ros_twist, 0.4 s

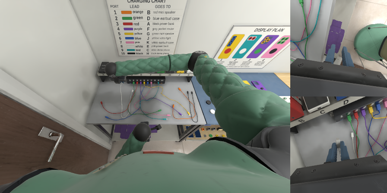R 725 80 954, 40 -11 -91, -28 -96 0, 12. L 336 -60 845, 28 -18 -94, -95 10 -30, 21. Base. Head -9 54. Camera 132 -12 1550, 57 -10 -82, -16 -99 0

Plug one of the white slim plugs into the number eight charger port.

right_twist: {linear: {x: -0.033, y: 0.049, z: 0.179}, angular: {x: 0.05, y: 0.15, z: -0.16}}
right_gripper: {position: 0.000}
left_twist: {linear: {x: 0.000, y: 0.000, z: 0.000}, angular: {x: 0.00, y: 0.00, z: 0.00}}
left_gripper: {position: 0.021}
cmd_vel: {linear: {x: 0.000, y: 0.000}, angular: {z: 0.000}}
head: {pan: 0.00, tilt: 0.00}
